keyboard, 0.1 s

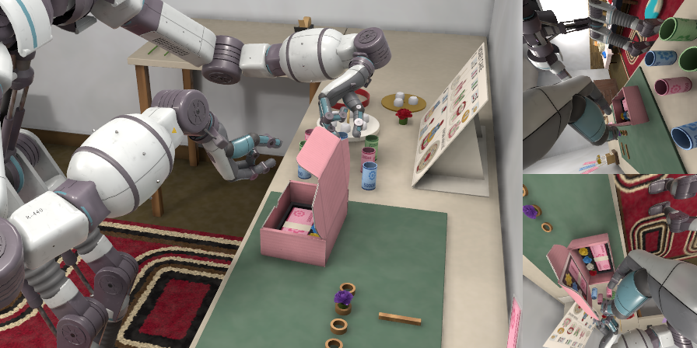R 7 661 1233, 85 16 51, -26 95 14, 16, tips 21 33 153, 23 84 154, 9 55 93. L 192 721 1451, 15 57 -81, 98 1 18, 17, tips 22 -32 153, 23 -84 155, 9 -54 93. Base. Camera 900, -1 50 87, 100 2 0

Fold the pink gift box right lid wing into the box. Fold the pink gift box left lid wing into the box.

R> a4 f2 s13 i2 e1 j3 L> x1
